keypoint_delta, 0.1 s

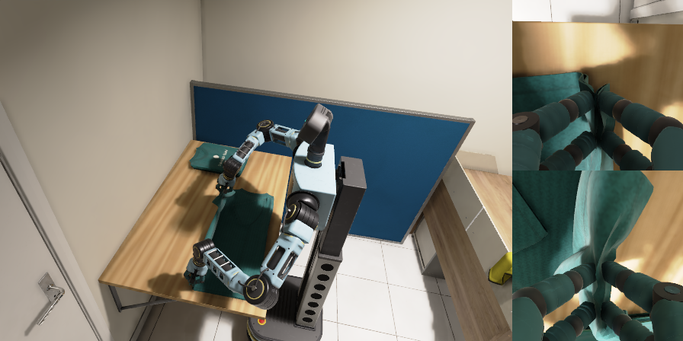R -84 1103 1213, -20 93 32, -98 -21 1, 0, tips 18 -6 131, 19 9 132, -19 8 132, -19 -8 132. L -172 1206 749, -23 97 5, -95 -23 18, 0, tips 18 7 132, 19 -10 131, -19 -8 131, -19 9 132. Base. Camera 1259, 5 62 78, 100 -8 0

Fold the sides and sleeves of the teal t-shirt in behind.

R500500500500500500500500500t501530479i500455463m500456462r500542464 L501500500503501499494499501t500469477i500541465m500541465r500457463 B500500500
